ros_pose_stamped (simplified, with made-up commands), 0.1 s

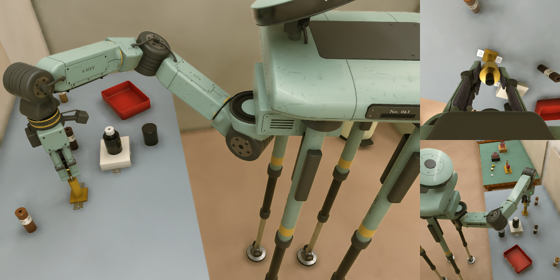R 688 159 123, 0 0 -100, 54 -84 0, 36. Base. Camera 318 709 767, 2 -71 -70, -100 -3 0
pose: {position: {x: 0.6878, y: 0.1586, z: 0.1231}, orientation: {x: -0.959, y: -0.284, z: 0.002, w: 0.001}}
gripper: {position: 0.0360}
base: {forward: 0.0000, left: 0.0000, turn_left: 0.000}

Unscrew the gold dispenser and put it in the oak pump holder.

pose: {position: {x: 0.6878, y: 0.1586, z: 0.1184}, orientation: {x: -0.959, y: -0.284, z: 0.002, w: 0.001}}
gripper: {position: 0.0262}
